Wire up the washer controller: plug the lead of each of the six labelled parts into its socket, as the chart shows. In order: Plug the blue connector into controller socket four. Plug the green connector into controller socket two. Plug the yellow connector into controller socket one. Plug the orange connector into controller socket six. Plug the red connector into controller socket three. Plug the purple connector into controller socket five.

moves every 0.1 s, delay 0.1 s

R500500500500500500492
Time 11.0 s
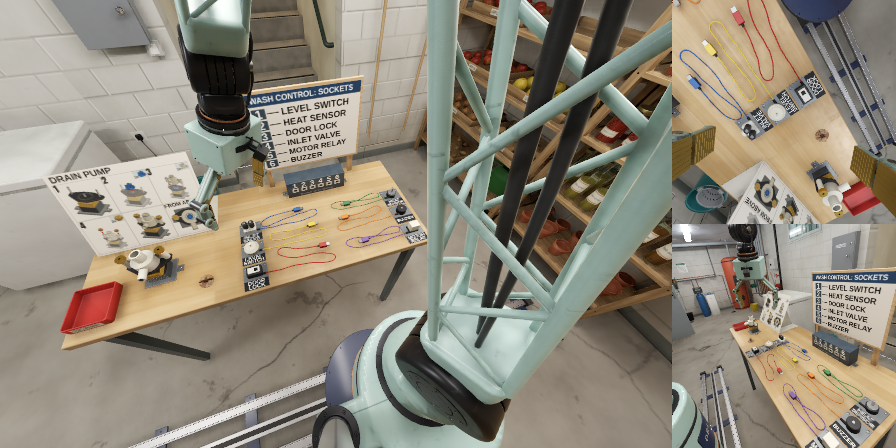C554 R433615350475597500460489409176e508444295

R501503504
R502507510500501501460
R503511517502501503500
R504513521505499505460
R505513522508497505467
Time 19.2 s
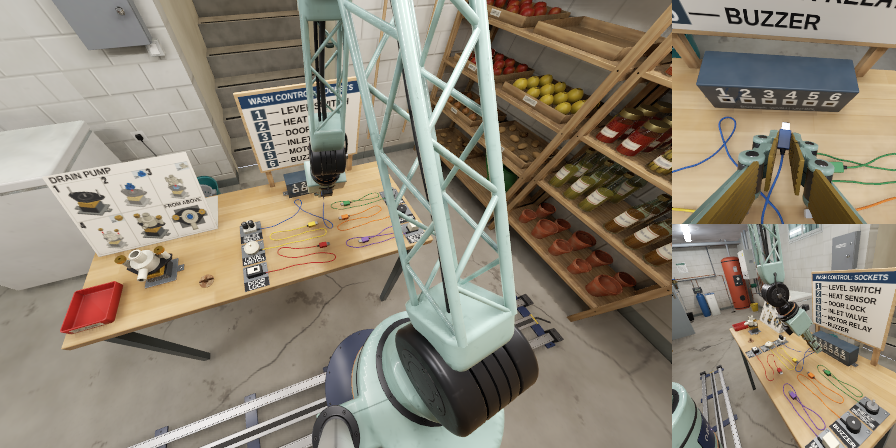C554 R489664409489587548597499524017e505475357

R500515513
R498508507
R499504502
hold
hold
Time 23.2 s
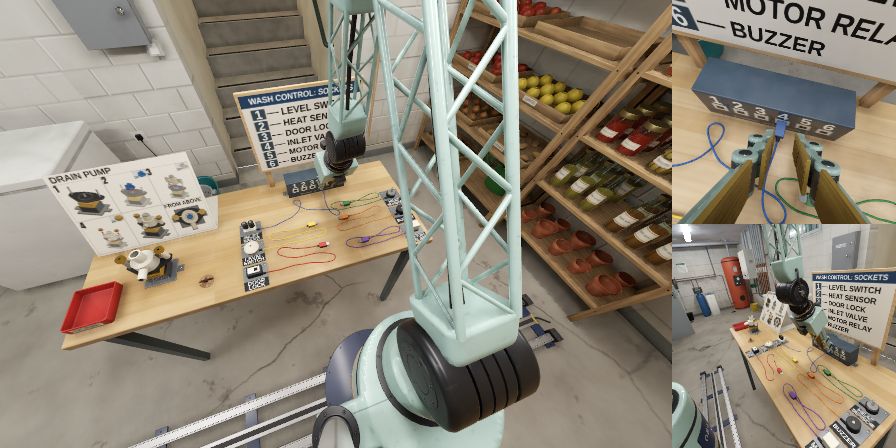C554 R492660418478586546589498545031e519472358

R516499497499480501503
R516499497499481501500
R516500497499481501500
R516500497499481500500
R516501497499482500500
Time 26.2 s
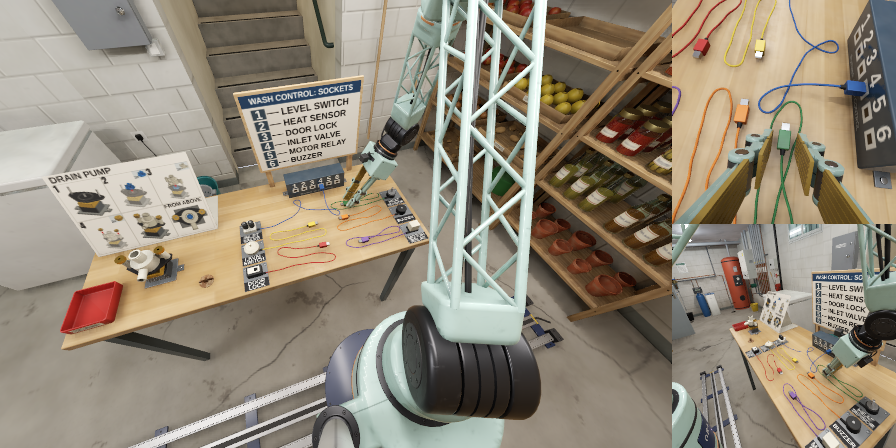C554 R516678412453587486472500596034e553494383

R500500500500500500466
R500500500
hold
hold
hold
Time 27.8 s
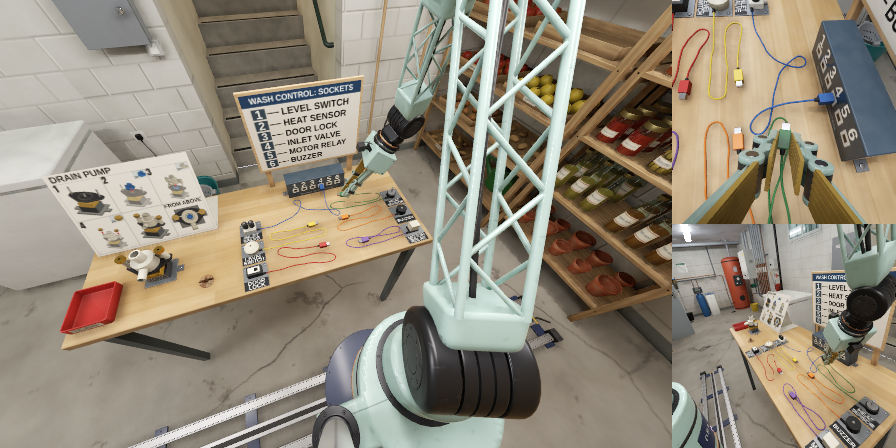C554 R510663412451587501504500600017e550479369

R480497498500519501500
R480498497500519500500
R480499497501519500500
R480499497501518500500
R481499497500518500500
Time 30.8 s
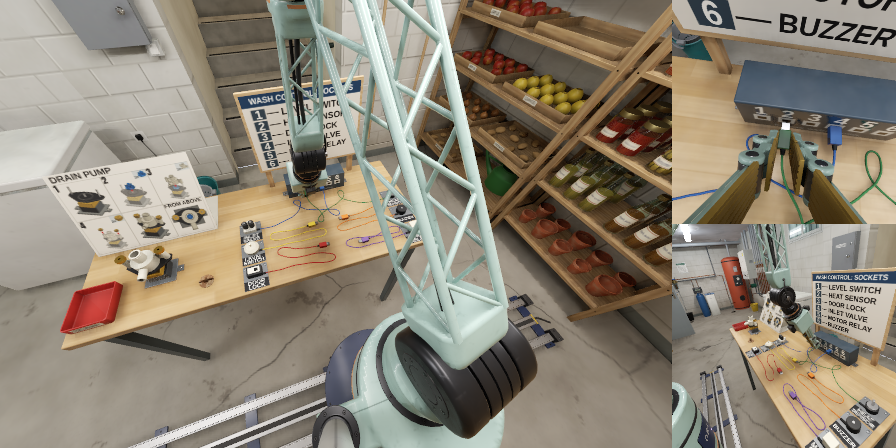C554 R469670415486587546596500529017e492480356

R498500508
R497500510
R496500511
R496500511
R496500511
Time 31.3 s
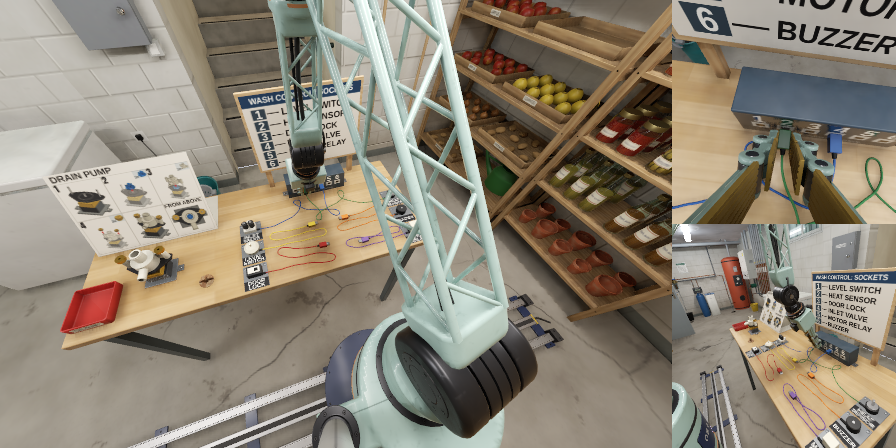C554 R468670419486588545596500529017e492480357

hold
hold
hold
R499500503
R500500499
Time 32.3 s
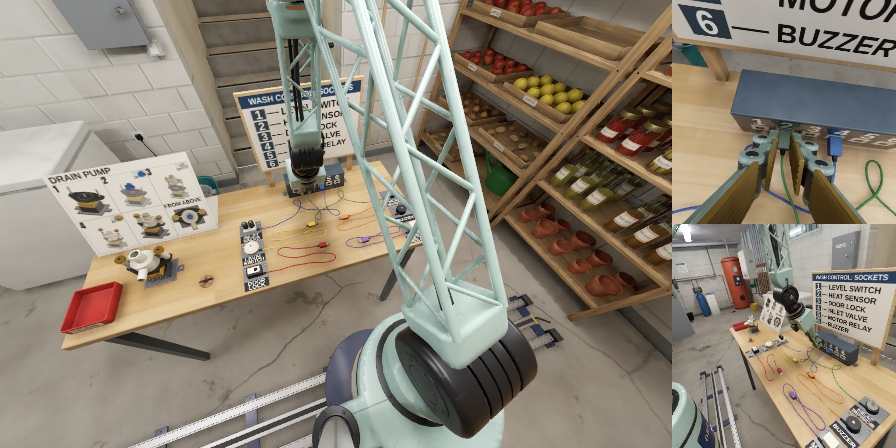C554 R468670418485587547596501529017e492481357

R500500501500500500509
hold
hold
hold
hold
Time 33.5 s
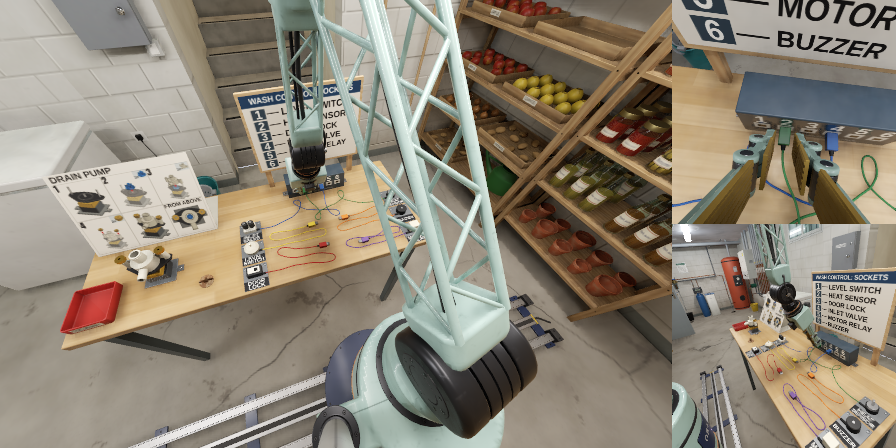C554 R469664414487587548597501524026e492474349

R501492484500518499504
R499497486500519499500
R500498485500519499503
R499499484499519499500
R499501485499519499500
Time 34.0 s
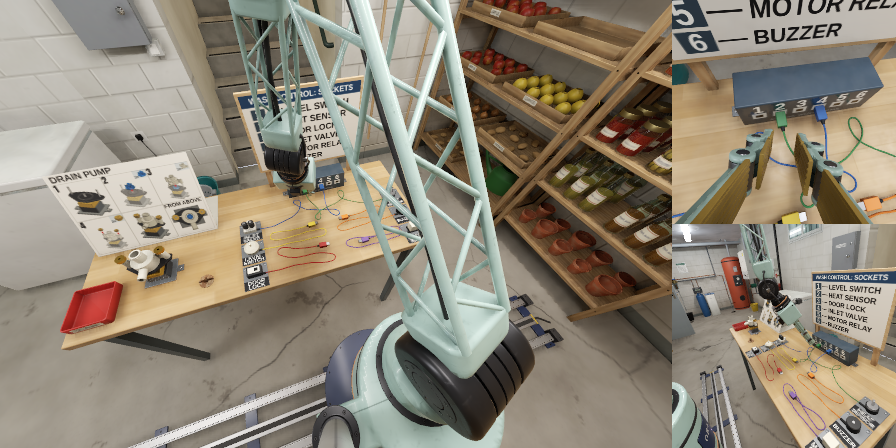C554 R469660405503587550600502492033e483472340

R498500485500519498500
R499501485500519498500
R499501485499520499500
R499500485499520499500
R498500484499519499500
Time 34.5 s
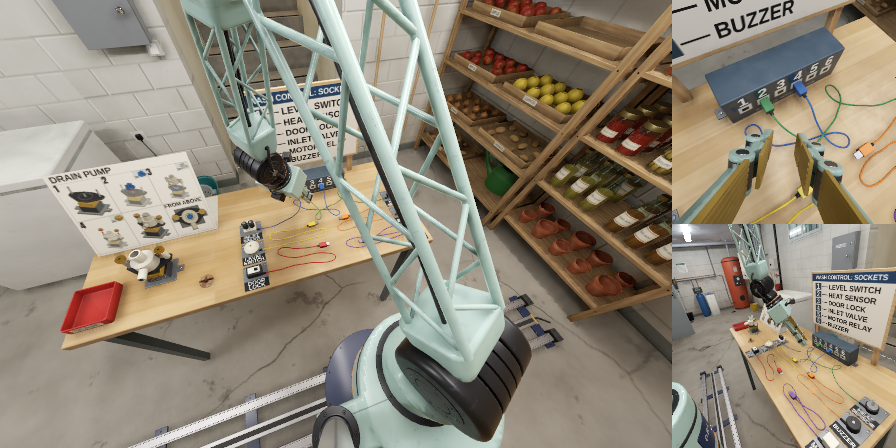C554 R468660397520587545590501457033e473473334

R498500484499519499500
R499500485499519499500
R499501485500519500500
R499501485500518500500
R499501485499519499500
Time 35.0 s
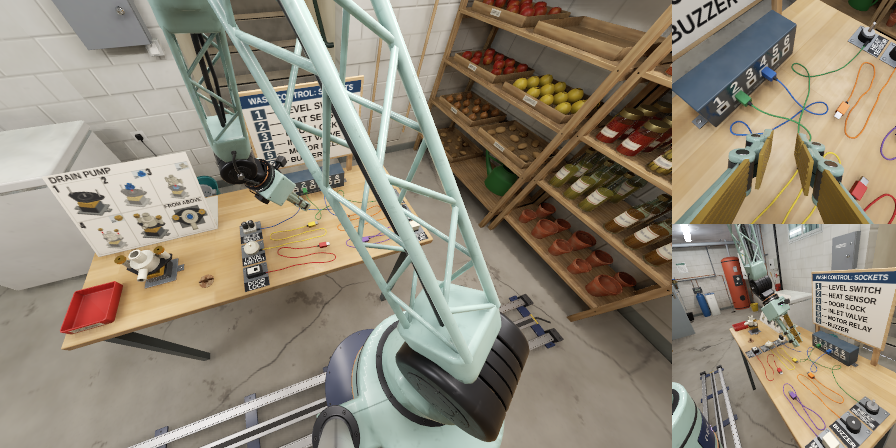C554 R467659388534587535570501429033e467475331

R499503486499519499500
R498505487499519500500
R499509487499518500500
R499513489499516500500
R500516493499511500500
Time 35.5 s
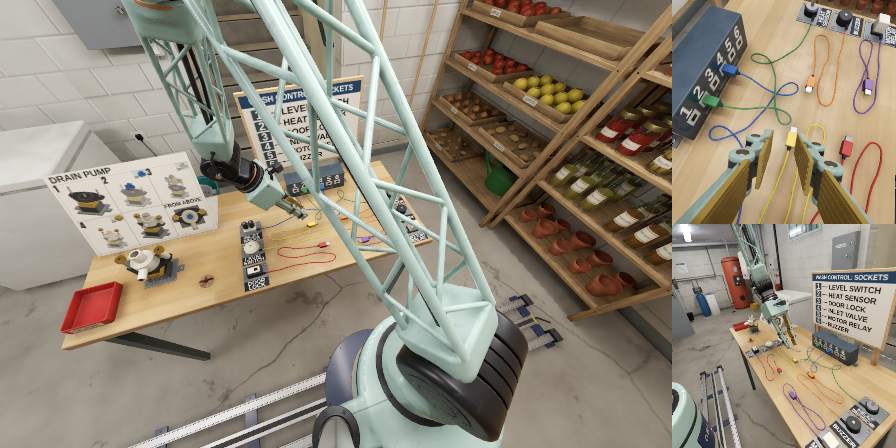C554 R466662381544587521542501409033e462481333

R500514496499506500500
R500509498
R500503500
hold
hold
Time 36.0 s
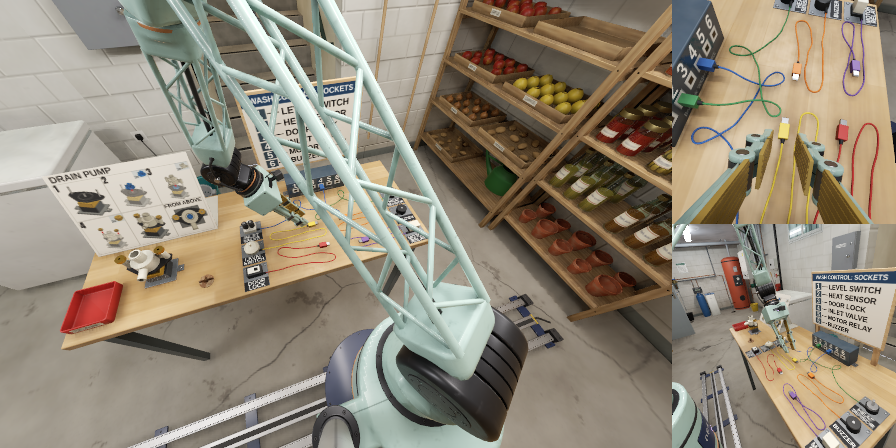C554 R466667379546587517534500406033e459484336

R504509501
R509518503
R512523505
R511521504
R508515503501500501500
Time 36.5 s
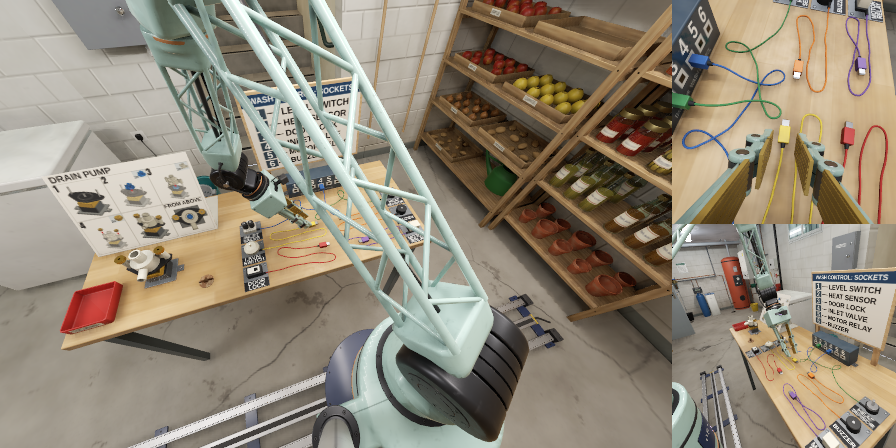C554 R470675381546587516534499406033e458490342

R505509502
hold
R500501501
hold
R500501500500500500467
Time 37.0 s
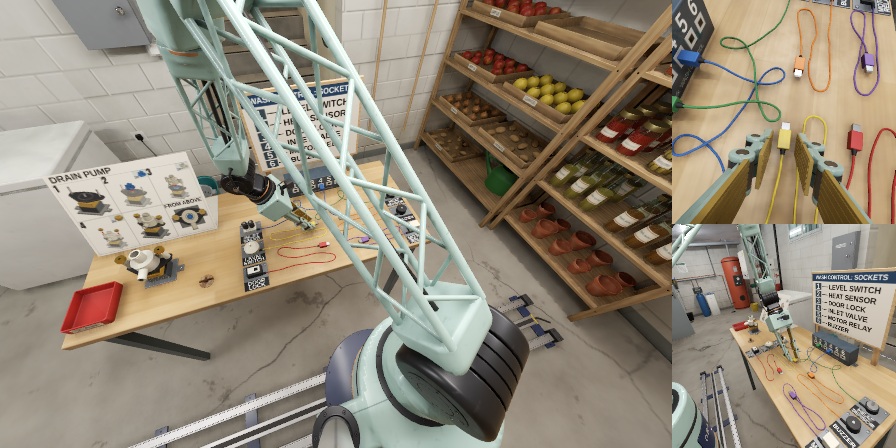C554 R472678381546587517534500406033e458491344

hold
hold
hold
hold
hold
hold
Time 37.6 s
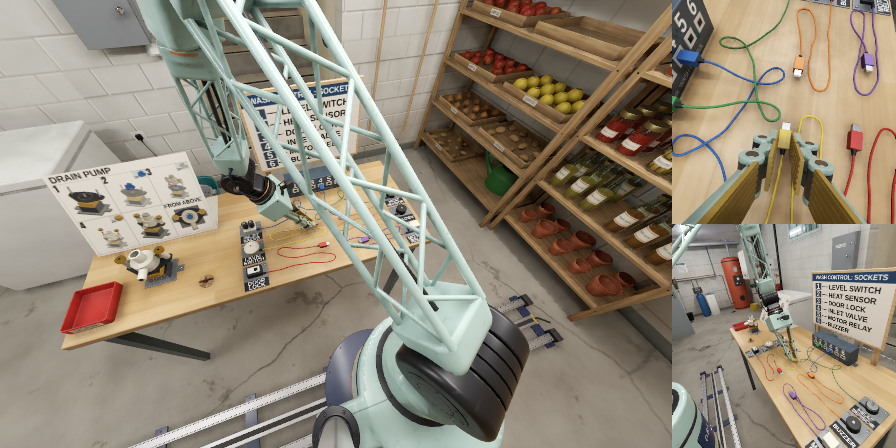C554 R472678381546587517534500406017e458491344

hold
R500493501
R500485501500498500500
R500480500500492500500
R499481500500486500500
R499483502500483499500
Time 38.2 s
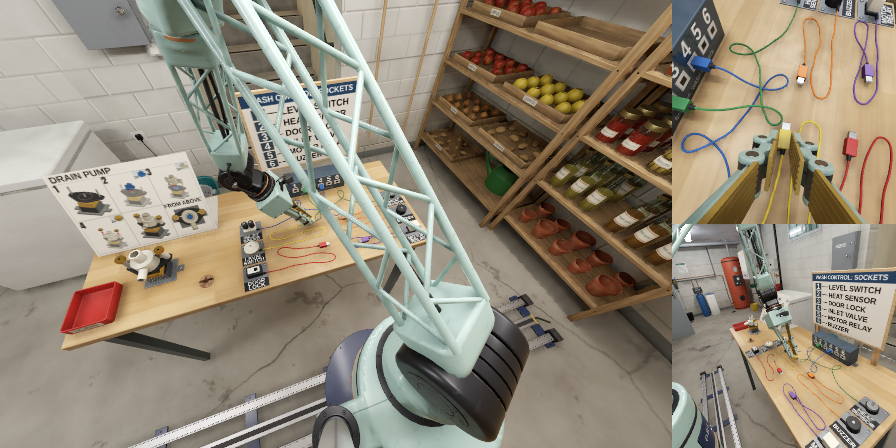C554 R472671382543588522545500411017e461484338

R499486503500482499500
R498488506500482500500
R497489507501482500500
R496491509501482500500
R496493510500481500500
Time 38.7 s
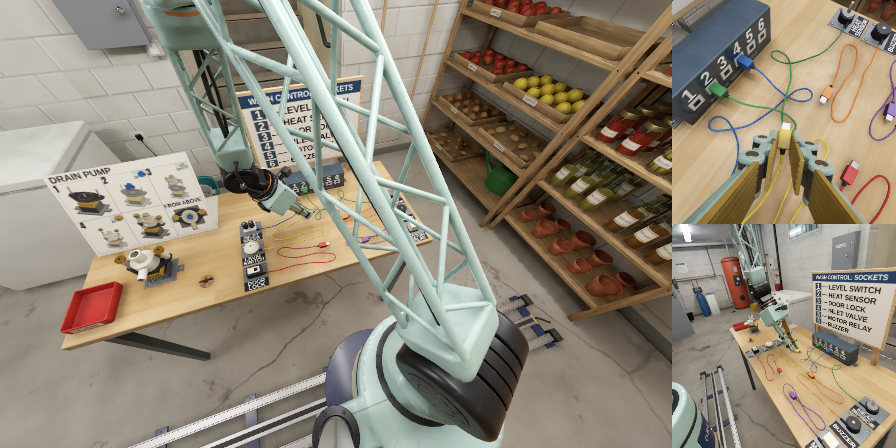C554 R471664385534587535572500431017e466477333

R495495512500481500500
R495496512501481500500
R494498513501481501500
R494499512500482501500
R494499512500482501500
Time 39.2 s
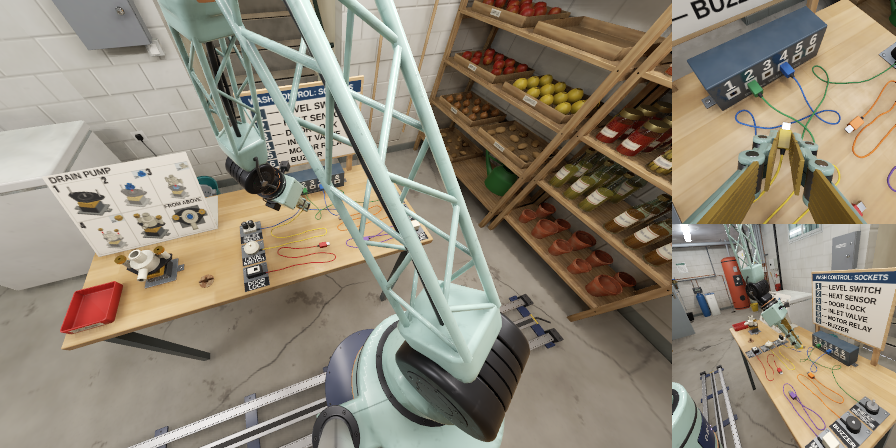C554 R468663391520587544592500460017e471474333

R494499513501481501500
R495499513501481501500
R495499513500481501500
R494500512500481501500
R495500512500481501500
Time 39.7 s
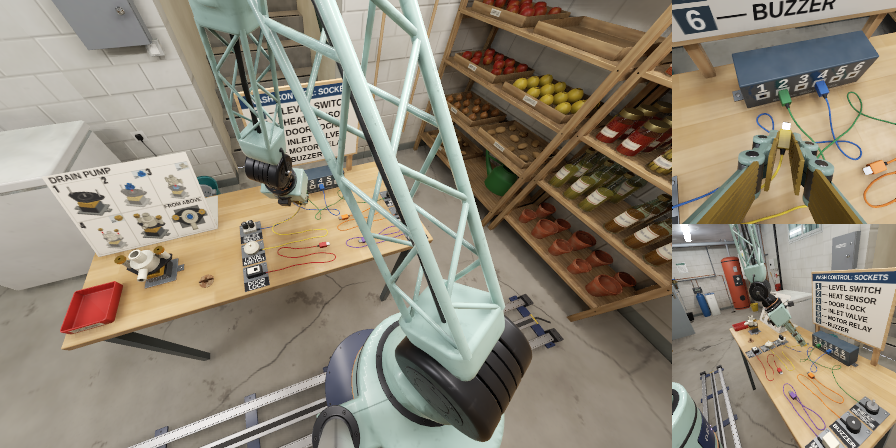C554 R465663398503587548600499495017e478473338

R495501513500481501500
R495503513500482501500
R494508516500483501500
R494513517500485501500
R495515516500491501500
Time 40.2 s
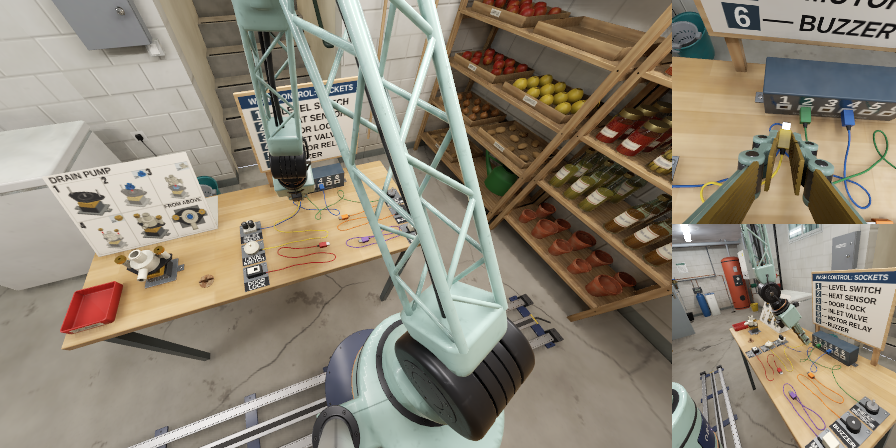C554 R462666406488588546596499527017e485476347

R496513512
R498507506501499501500
hold
R500499500
hold
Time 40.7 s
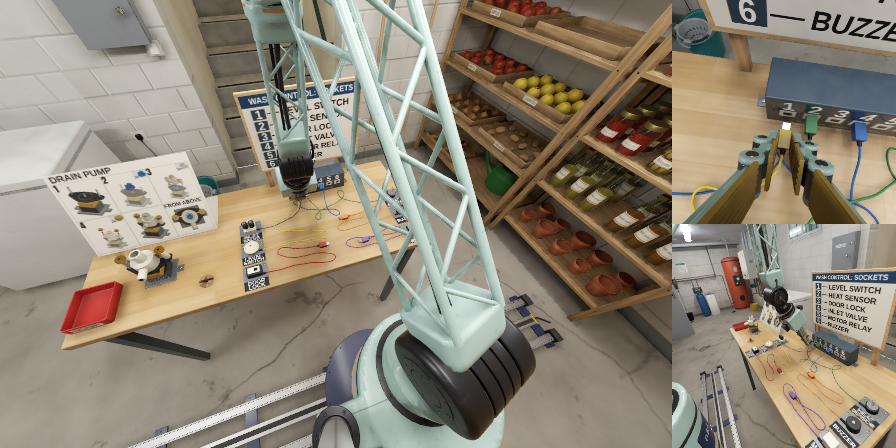C554 R461670409485587547595500530017e485480352

hold
R500500500
R500500502
R499500504499498500500
R499500506
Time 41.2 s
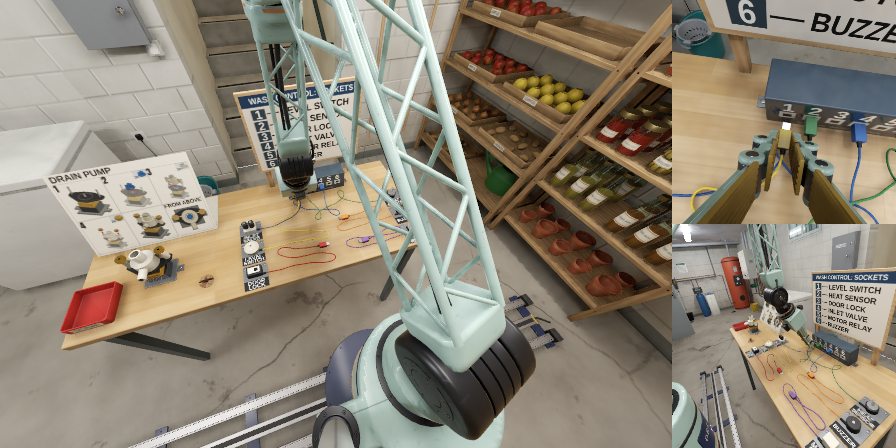C554 R461670410485587546595500531017e485480352

R499500506
R498500506
R497500507
R497500508
R497500509
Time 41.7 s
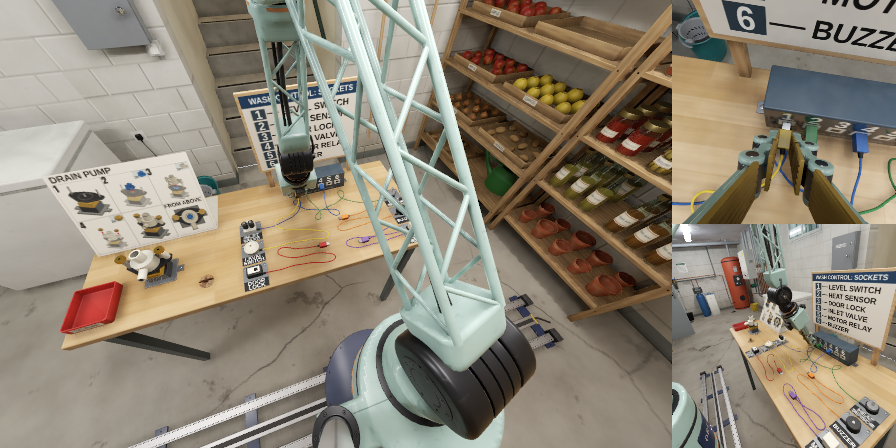C554 R460670413485588545595500532017e486480353

R497500511
R497500511
R496500511
hold
R497500507
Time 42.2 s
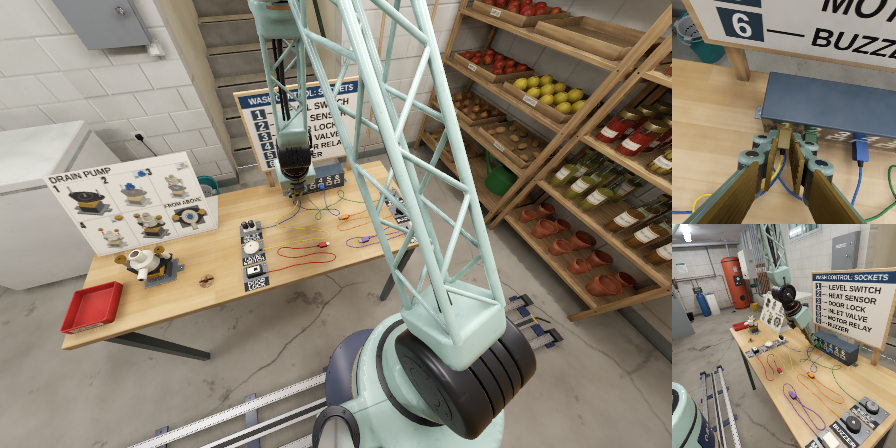C554 R459670416485589543595500531017e487481354

hold
R498500505
R500500500
R500500498
hold
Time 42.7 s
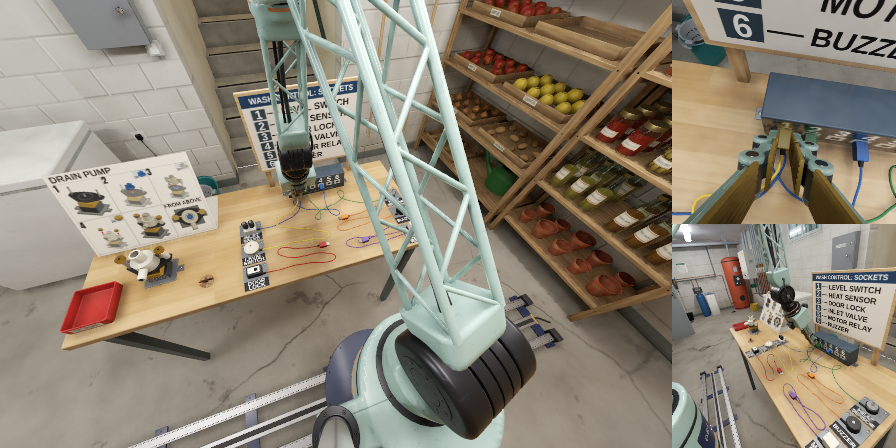C554 R459670416484587546595501532017e486481354

hold
hold
R500500499
R500500500501500501510
R499500501500500500509
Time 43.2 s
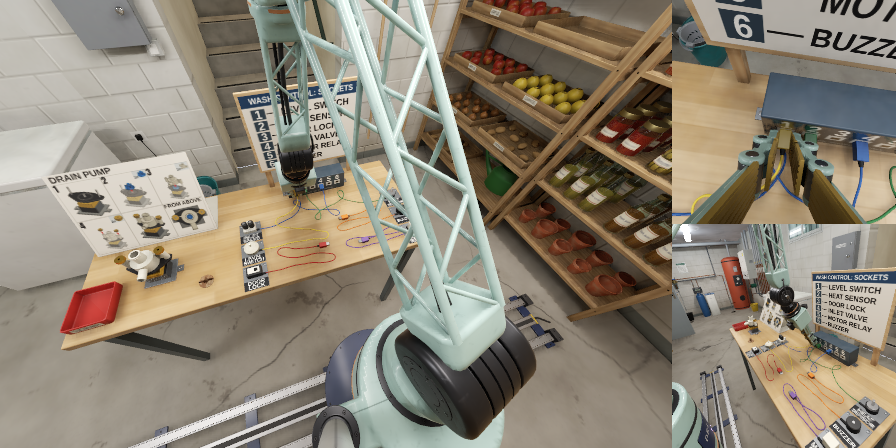C554 R459670416484587547595501532017e486481354

hold
R500500500
hold
hold
R501494497
R504487493
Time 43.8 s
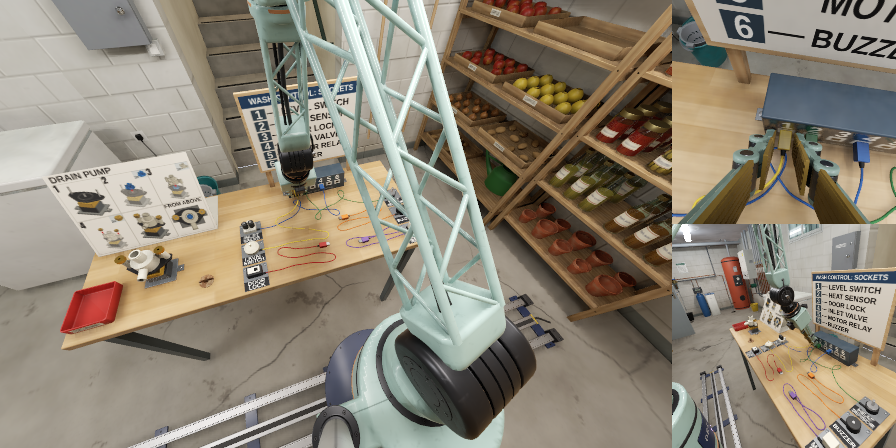C554 R459670416484587546595501532026e487480354

R512479487500497500500
R520477484500493500500
R524483486500488500500
R524493491499485500504
R523499494499482500500
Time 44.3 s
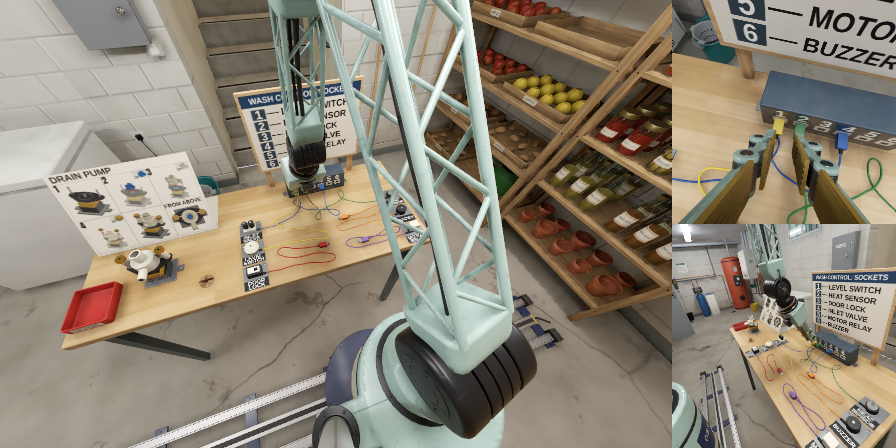C554 R467660409478587545590500544026e499471349

R522500494499482500507
R522500494499482500500
R522501495499482501500
R523500494499482501500
R522500494499482500500
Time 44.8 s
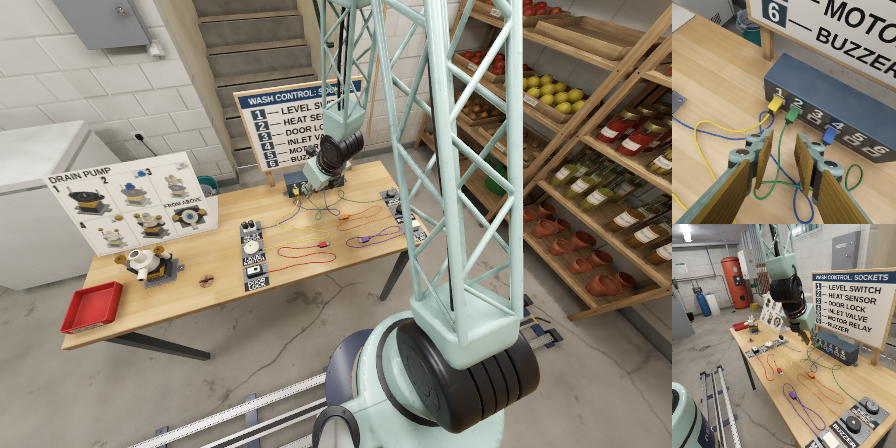C554 R479660406465587535571500571033e517470355

R522500494499481500500
R523500495499481500500
R523501495499482500500
R522501494499482500500
R522501494499482500500
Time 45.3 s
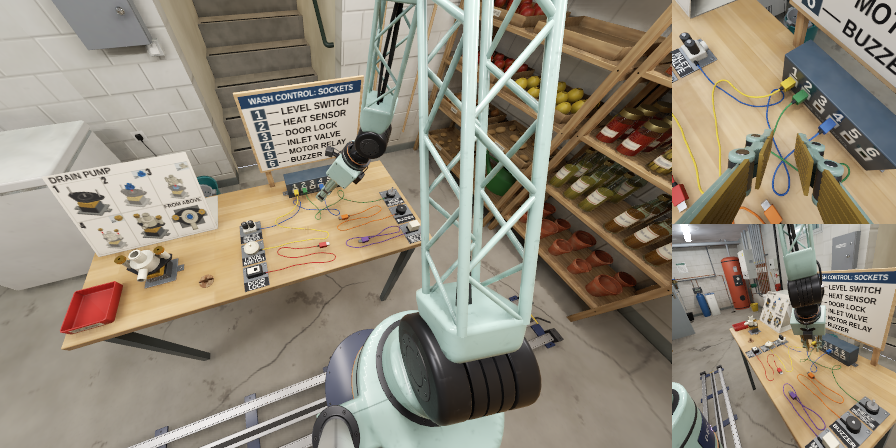C554 R491660403456587521542499591033e534471359

R523500494499482500500
R523500494499482500500
R522501495499482500500
R522501494499482500500
R522500494499482500500
